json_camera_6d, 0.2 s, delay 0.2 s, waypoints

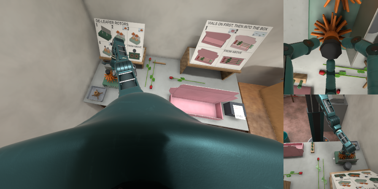R -188 -185 805, 0 38 93, 50 -80 33, 46, tips 0 -32 152, 27 16 152, -27 16 152. Base. Camera 863, 0 -38 -93
{"arm": {"position": [-0.188, -0.185, 0.805], "rotation": [-0.868, -0.459, 0.189, 0.496, -0.805, 0.326], "gripper": 0.046, "thumb": [0.000, -0.032, 0.152], "index": [0.027, 0.016, 0.152], "middle": [-0.027, 0.016, 0.152]}, "base": [0.000, 0.000, 0.000]}

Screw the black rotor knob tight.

{"arm": {"position": [-0.188, -0.185, 0.805], "rotation": [-0.864, -0.465, 0.192, 0.503, -0.801, 0.324], "gripper": 0.034, "thumb": [0.000, -0.025, 0.152], "index": [0.023, 0.014, 0.152], "middle": [-0.022, 0.013, 0.152]}, "base": [0.000, 0.000, 0.000]}
